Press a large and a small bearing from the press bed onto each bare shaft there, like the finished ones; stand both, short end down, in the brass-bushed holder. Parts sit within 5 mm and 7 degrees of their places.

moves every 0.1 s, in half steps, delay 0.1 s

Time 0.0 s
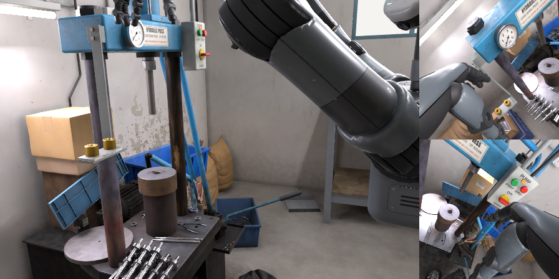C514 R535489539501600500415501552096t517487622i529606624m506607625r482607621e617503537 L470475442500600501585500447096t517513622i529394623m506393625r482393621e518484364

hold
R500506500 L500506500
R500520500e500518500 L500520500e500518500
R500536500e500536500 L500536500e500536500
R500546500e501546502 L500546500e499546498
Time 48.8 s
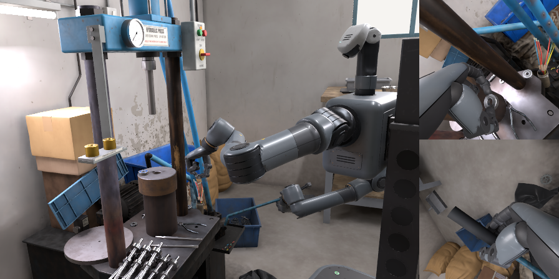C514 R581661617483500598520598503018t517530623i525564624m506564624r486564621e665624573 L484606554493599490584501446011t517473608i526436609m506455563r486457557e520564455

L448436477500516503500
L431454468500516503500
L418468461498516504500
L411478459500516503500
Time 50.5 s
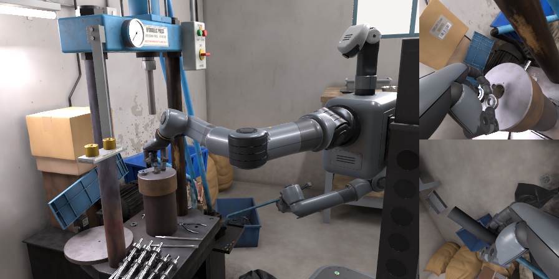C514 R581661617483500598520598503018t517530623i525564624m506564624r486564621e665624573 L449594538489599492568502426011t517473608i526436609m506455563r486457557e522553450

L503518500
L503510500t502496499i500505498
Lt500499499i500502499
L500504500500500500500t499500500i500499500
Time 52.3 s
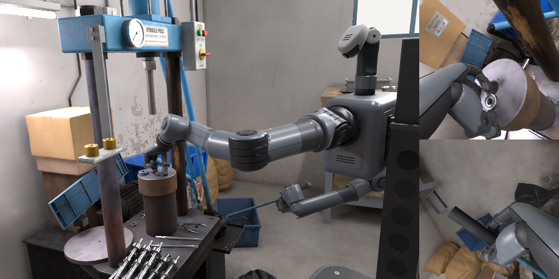C514 R581661617483500598520598503018t517530623i525564624m506564624r486564621e665624573 L449598538488599492568502427020t518479608i526428609m506456575r487460566e522554449

L500484497
L503474488499502498500
L504468473496504498500t500497500i500503500
L506470449491506495500t500495500i500505500
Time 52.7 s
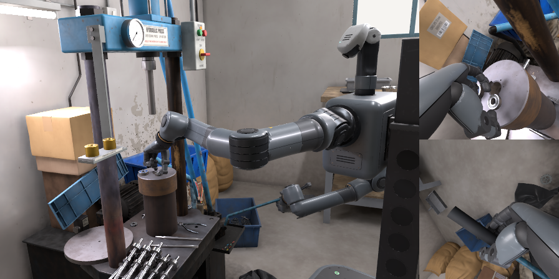C514 R581661617483500598520598503018t517530623i525564624m506564624r486564621e665624573 L449594536489599492567501426020t518479608i526428609m506456575r487460566e523550448

L507480428488510492500i500505500
L507498413486512488500i500504500
L507514410484510487500t500498500
L509538421489510486500
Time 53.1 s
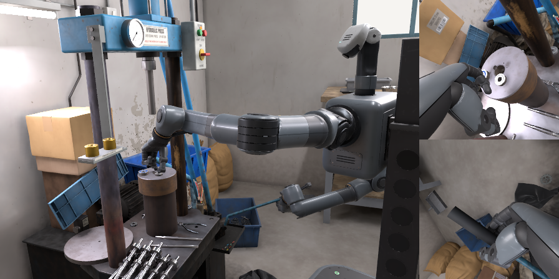C514 R581661617483500598520598503018t517530623i525564624m506564624r486564621e665624573 L451591522493599485562492422013t518475608i526434609m506456575r487460566e528541443

L510560436493510485500t500501499i500502499m500500499
L511578450499510486500t499500500i500500499m500499500
L515588465504512486500t500499500i500499500m500499500
L516594482511514488500m500500501e496528495
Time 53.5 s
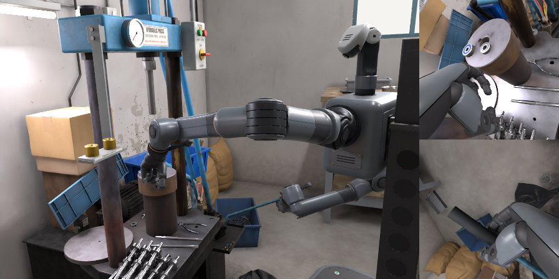C514 R581661617483500598520598503018t517530623i525564624m506564624r486564621e665624573 L454606507503598480553482417012t517474607i526435608m506456574r487460566e531536440

L516598497517514492500e492546496
L512596511517516496500
L511598520517518499500
L507596525517518505500
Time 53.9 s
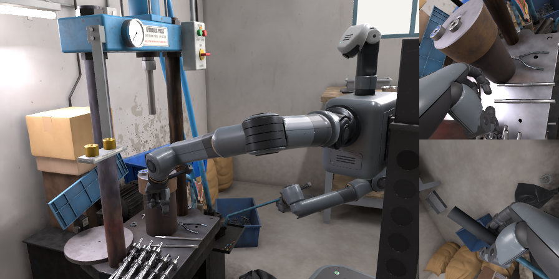C514 R581661617483500598520598503018t517530623i525564624m506564624r486564621e665624573 L457627508506599491542489410011t518473608i526434609m506456575r487460566e529549440

L507596525512518508500
L506588521508514507500
L504574515505510506500
L503552507504506505500
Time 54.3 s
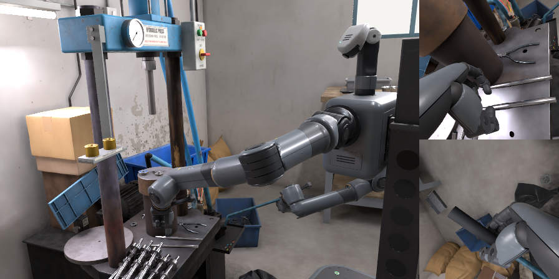C514 R581661617483500598520598503018t517530623i525564624m506564624r486564621e665624573 L458645512502600499532498405011t518473608i526434609m506456575r487460566e529563442

L501530504502504503500
L500512500
hold
hold
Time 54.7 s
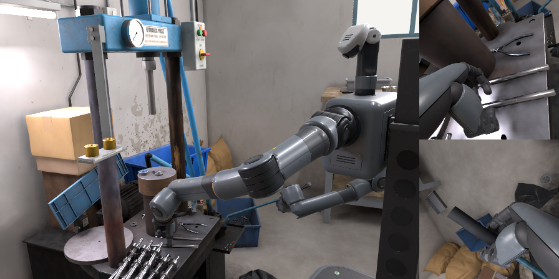C514 R581661617483500598520598503018t517530623i525564624m506564624r486564621e665624573 L458653513500600500528500404011t518473608i526434609m506456575r487460566e529569443

hold
L500500500
L500506500
L500512503
L500516503
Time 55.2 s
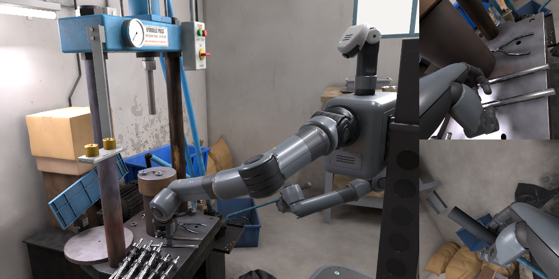C514 R581661617483500598520598503018t517530623i525564624m506564624r486564621e665624573 L458653513500600500529500404011t518473608i526434609m506456575r487460566e529569443

L500518500
L500514500498500501500
L500508500
L501504502
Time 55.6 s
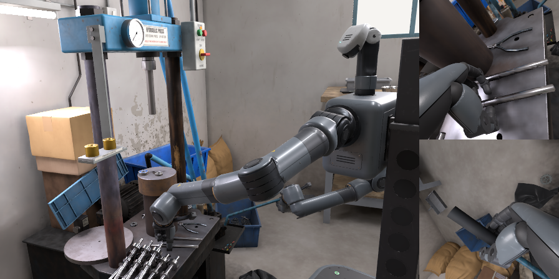C514 R581661617483500598520598503018t517530623i525564624m506564624r486564621e665624573 L458657514500600500529500404011t518473608i526434609m506456575r487460566e529572444

hold
L500502500
L500504500t500498500i500503500
Lt500495500i500505500
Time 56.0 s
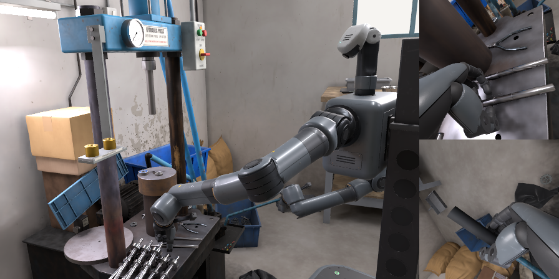C514 R581661617483500598520598503018t517530623i525564624m506564624r486564621e665624573 L458657514500600500529500404011t518473608i526434609m506456575r487460566e529572445

hold
Li500505500
Lt500503500i500505500
Li500505500
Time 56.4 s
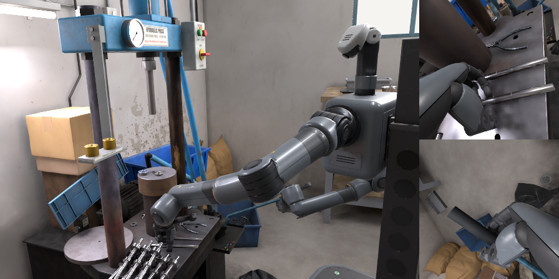C514 R581661617483500598520598503018t517530623i525564624m506564624r486564621e665624573 L458658514500600500529500404004t518468608i525440609m506456575r487460566e529572445

Li500505500
Lt500499499i500502499m500500499
Lt500495498i500503497m500500497r500500498
Lt501492497i500504496r500500497
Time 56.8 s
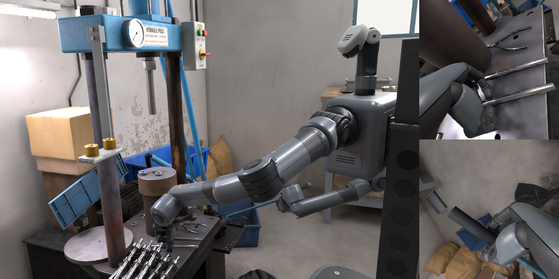C514 R581661617483500598520598503018t517530623i525564624m506564624r486564621e665624573 L458658514500600500529500404005t518472608i525444609m506456575r487460566e529572445

Li500505497m500500497
L500502500t501493498i500506497m500500497r500500497
L500504500m500500497r500500497
L500504500m500500497
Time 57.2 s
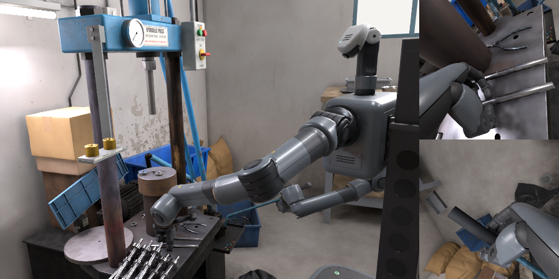C514 R581661617483500598520598503018t517530623i525564624m506564624r486564621e665624573 L458658514500600500529500404001t517468606i525445608m506456571r487460563e529573445

Lm500500497r500500497
Li499507497m500500497
hold
Lm500500497r500499498
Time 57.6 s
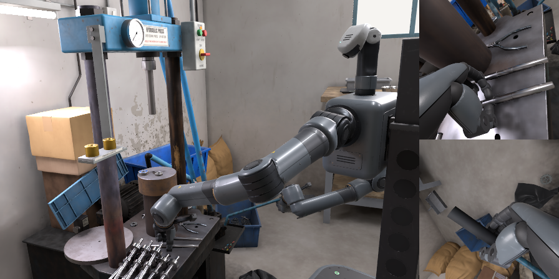C514 R581661617483500598520598503018t517530623i525564624m506564624r486564621e665624573 L458658514499600500529500404001t517468606i525445608m506456567r487460559e529573445

hold
hold
L500498500t501493498m500499498r500499499
L502494499
L504482499
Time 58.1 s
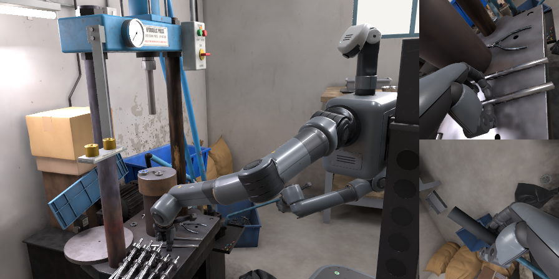C514 R581661617483500598520598503018t517530623i525564624m506564624r486564621e665624573 L458658514500600500529500404001t517468607i525445609m506455564r487458558e529572445

L510464500
L517444499493504501500
L526430500483508501500
L535416502473514504500
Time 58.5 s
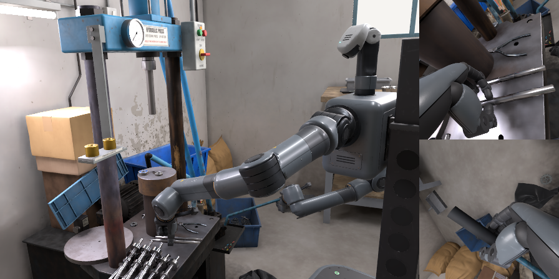C514 R581661617483500598520598503018t517530623i525564624m506564624r486564621e665624573 L461649513499600496527496404001t517468607i525445609m506455563r487458557e530562441

L542406507462518510500
L542400515457518517500
L540400522458516524500
L531398526463514530500
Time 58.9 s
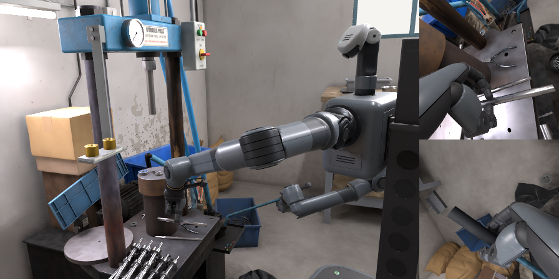C514 R581661617483500598520598503018t517530623i525564624m506564624r486564621e665624573 L469629515488594469517471406001t517468607i525445609m506455563r487458557e529545441

L522398528469512535500
L511398527474510538500
L501400527478510540500
L485412535481510541500
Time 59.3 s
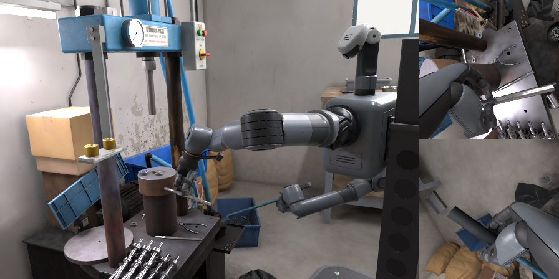C514 R581661617483500598520598503018t517530623i525564624m506564624r486564621e665624573 L472606520460578451520455413001t517468607i525445609m506455563r487458557e529539442

L472428545486508540500
L457440555488510540500
L448444560491512540500
L447440558494514543500
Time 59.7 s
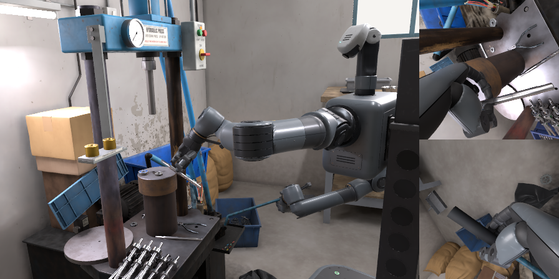C514 R581661617483500598520598503018t517530623i525564624m506564624r486564621e665624573 L466591528439559447527453416001t517468607i525445609m506455563r487458557e523549447

L447436552496516547500
L447436552500518548500
L450440556503520549500
L456458553502520544500
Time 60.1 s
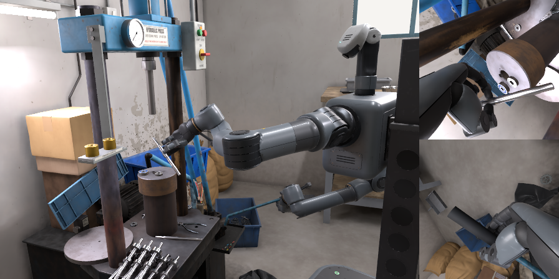C514 R581661617483500598520598503018t517530623i525564624m506564624r486564621e665624573 L452575541416530455533462413001t517468607i525445609m506455563r487458557e518557457

L465480546502516534500
L478498530501510520500
L490506513500506510500
L498506504
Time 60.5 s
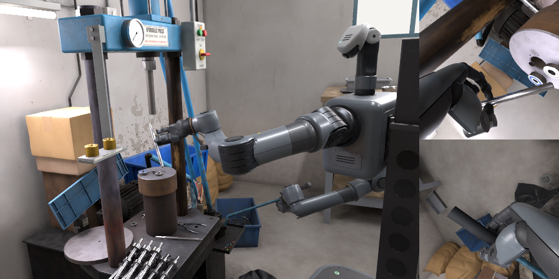C514 R581661617483500598520598503018t517530623i525564624m506564624r486564621e665624573 L445571550408512463532470410001t517468607i525445609m506455563r487458557e517561461

Lt502494499i500508495r500499499
L500500500
hold
hold
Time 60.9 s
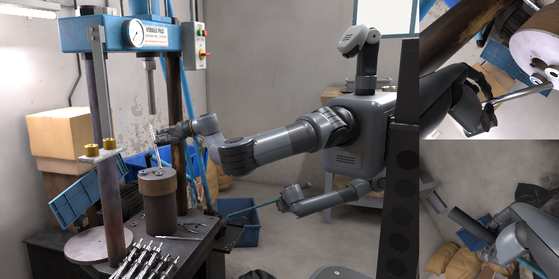C514 R581661617483500598520598503018t517530623i525564624m506564624r486564621e665624573 L445571550407511464532471410001t518468607i525445609m506455563r486457557e517562461

L500502497502502503500
L502508496505504509500e506500488
L502512496506504511500e506500488
L503514498506504511500
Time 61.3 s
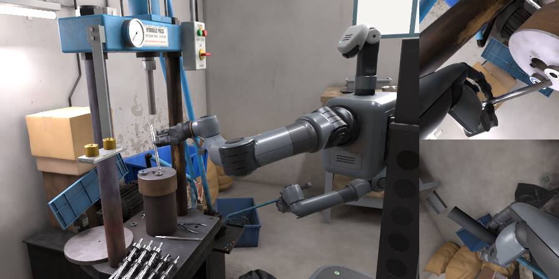C514 R581661617483500598520598503018t517530623i525564624m506564624r486564621e665624573 L445572550406507465532474409001t518468608i525445609m506455563r486457556e518562459

L502512499505504506500
L501510502
L499504506
L499502508
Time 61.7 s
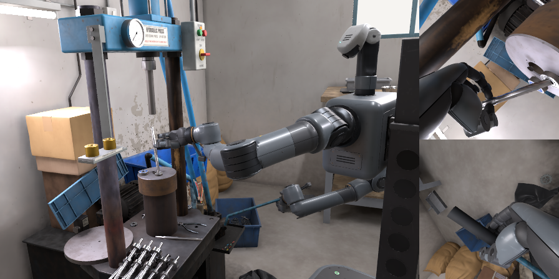C514 R581661617483500598520598503018t517530623i525564624m506564624r486564621e665624573 L445575550406505468531478407001t518468608i525445609m506455563r486457556e518563458

L499498506504500502500
L500496500511500504500
L502494490521498507500
L506494482527498509500
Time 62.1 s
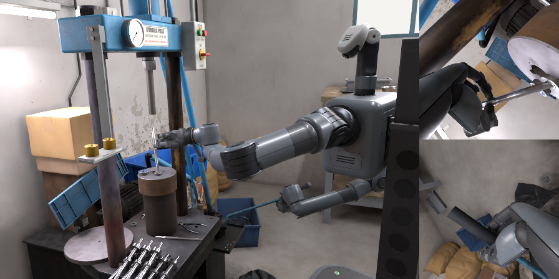C514 R581661617483500598520598503018t517530623i525564624m506564624r486564621e665624573 L444575551406505468531482407001t518468608i525445609m506455563r486457556e518564458

L508494475532500511500
L509492473532500511500
L508494475530498509500
L507494479525498508500
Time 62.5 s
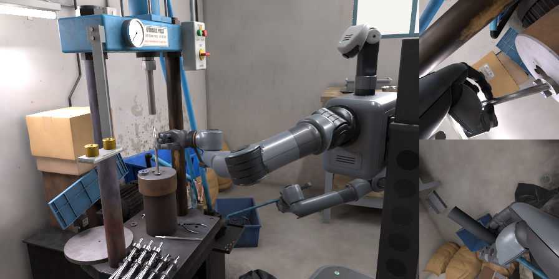C514 R581661617483500598520598503018t517530623i525564624m506564624r486564621e665624573 L446573545405505468532508406001t518468608i525445609m506455563r486457556e522566451

L504496489514498504500
hold
hold
hold
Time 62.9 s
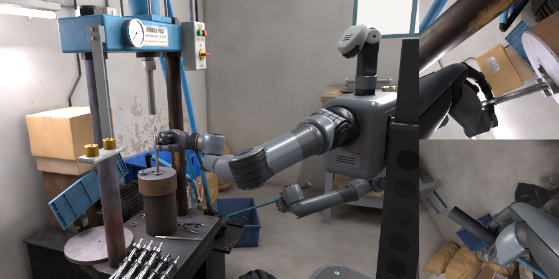C514 R581661617483500598520598503018t517530623i525564624m506564624r486564621e665624573 L447572543406505468533518407001t518468608i525445609m506455563r486457556e523566450

L498498501503500500500
L497498505507500502500
L495496509510500502500
L495498509510500502500
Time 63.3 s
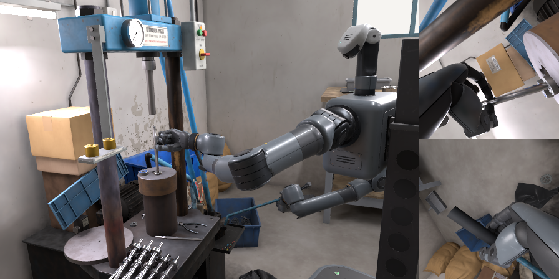C514 R581661617483500598520598503018t517530623i525564624m506564624r486564621e665624573 L447572544406505468533520408001t518468608i525445609m506455563r486457556e523567451

L498502504507500502500
L500506500507500502500
L502510499
L502510499503500500500e500500500
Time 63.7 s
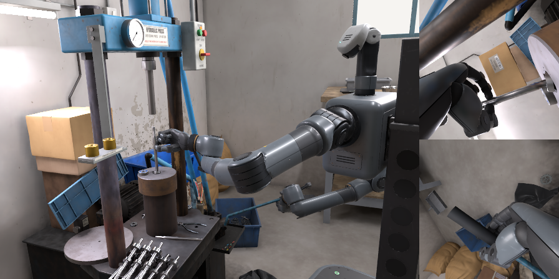C514 R581661617483500598520598503018t517530623i525564624m506564624r486564621e665624573 L446573545405506468532527409001t518468608i525445609m506455563r486457556e523571452

L500510497503500500500
L500510497502500503500
L502512499
L502512499503500500500
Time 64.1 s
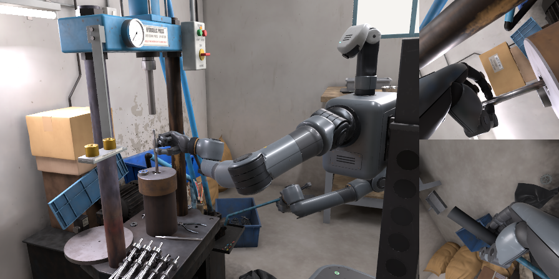C514 R581661617483500598520598503018t517530623i525564624m506564624r486564621e665624573 L446575544405505468532529410001t518468608i525445609m506455563r486457556e523571452

L500500500500500500500
hold
hold
hold
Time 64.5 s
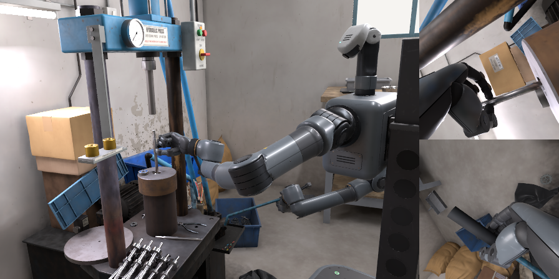C514 R581661617483500598520598503018t517530623i525564624m506564624r486564621e665624573 L446576544405505468532529410001t517468608i525445609m506455563r486457556e524571452

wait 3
L500496500
hold
L502500499
L502506499503500500500
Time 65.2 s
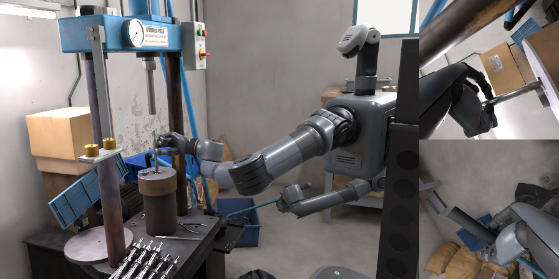C514 R581661617483500598520598503018t517530623i525564624m506564624r486564621e665624573 L446575544405505468532529410001t517468608i525445609m506455563r486457556e524571452

L501508502
L498510504
L498510507
L496510508
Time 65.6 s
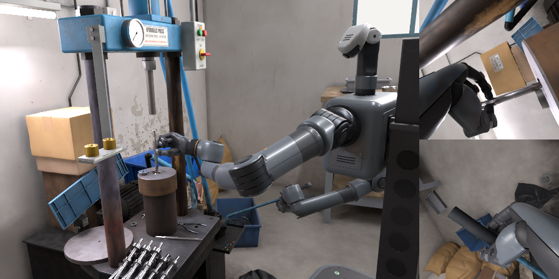C514 R581661617483500598520598503018t517530623i525564624m506564624r486564621e665624573 L446576544405505468532530410001t517468608i525445609m506455563r486457556e524572453

hold
L500500500500500500500
hold
hold
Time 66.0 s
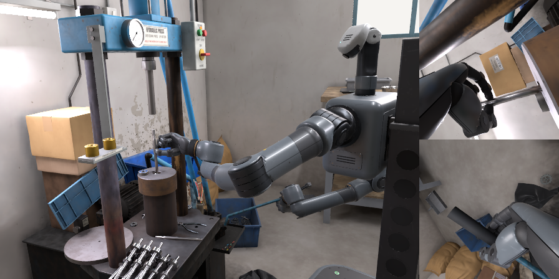C514 R581661617483500598520598503018t517530623i525564624m506564624r486564621e665624573 L446576545405505468532530410001t516468608i525445609m506455563r486457556e523573453

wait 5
L499498498
L500500497
L502502493
L502506496
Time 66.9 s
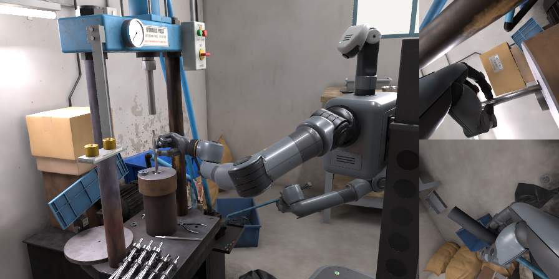C514 R581661617483500598520598503018t517530623i525564624m506564624r486564621e665624573 L446576545405505468532530410001t517468608i525445609m506455563r486457556e524572453

L498508501
L498508507
L496508508499500498500
hold
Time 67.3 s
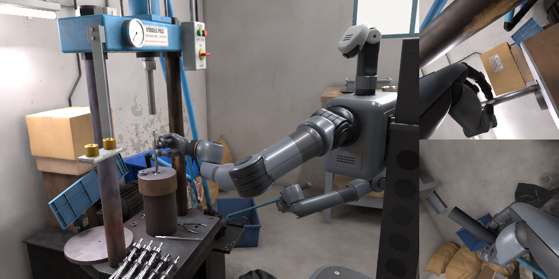C514 R581661617483500598520598503018t517530623i525564624m506564624r486564621e665624573 L446577545405505468532531410001t516468608i525445609m506455563r486457556e523573453

L496506501
L498506497
L499506496
L502506496t503494497
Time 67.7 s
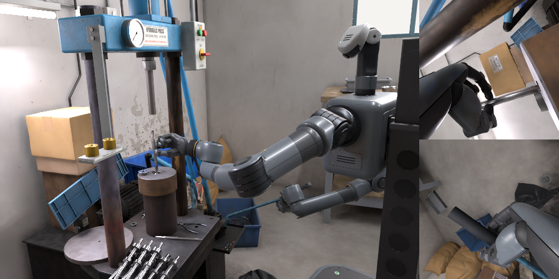C514 R581661617483500598520598503018t517530623i525564624m506564624r486564621e665624573 L445577545405505468532530410001t516468608i525445609m506455563r486457556e524573453

L504506499
L504506502
L504506505
L501504504
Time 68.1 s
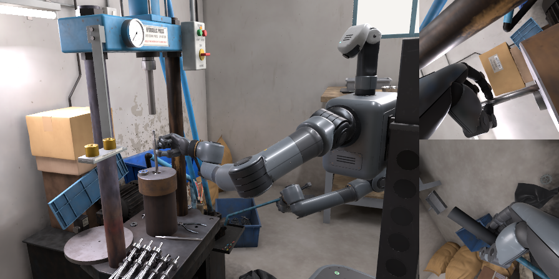C514 R581661617483500598520598503018t517530623i525564624m506564624r486564621e665624573 L446577545405505468532530410001t516468607i525445609m506455563r486457556e524573453

L497504502
L496506501
L497506502
L497510502
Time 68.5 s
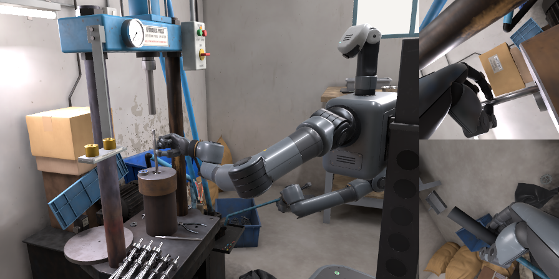C514 R581661617483500598520598503018t517530623i525564624m506564624r486564621e665624573 L446577545405505468532530410001t516468607i525445609m506455563r486457556e524573453

L498514501
L500518500
L500516500
L498512501
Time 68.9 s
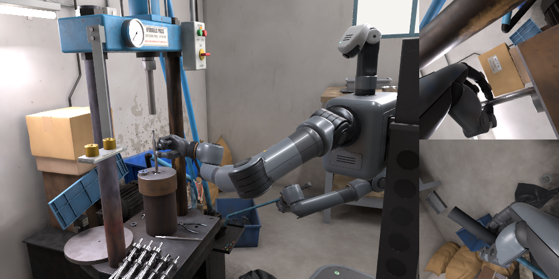C514 R581661617483500598520598503018t517530623i525564624m506564624r486564621e665624573 L445579545405505468532530410001t516468607i525445609m506455563r486457556e524574454

Lt503492498i499508496
L501504502
hold
hold
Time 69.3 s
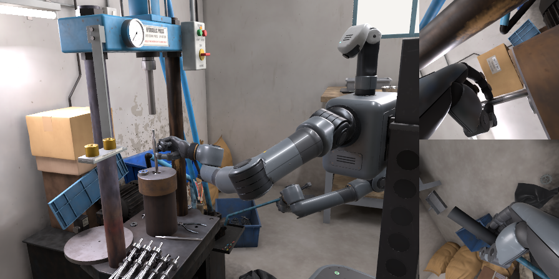C514 R581661617483500598520598503018t517530623i525564624m506564624r486564621e665624573 L445580546405505468532530410000t517467608i525447609m506455563r486457556e524575454

L501504504494500502500
L503504507489500506500
L506504513485500510500
L507504515480502511500
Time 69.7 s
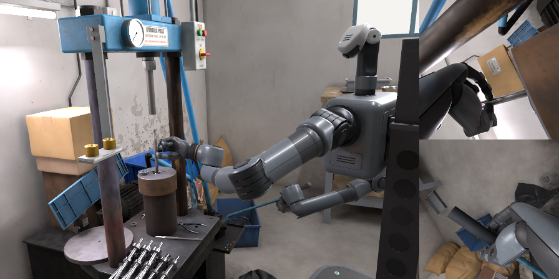C514 R581661617483500598520598503018t517530623i525564624m506564624r486564621e665624573 L446580547405499468531525408000t517467608i525447609m506455563r486457556e523575455

L505504516479502509500
L505506516478500507500
L505506516476500509500
L505508516475502507500
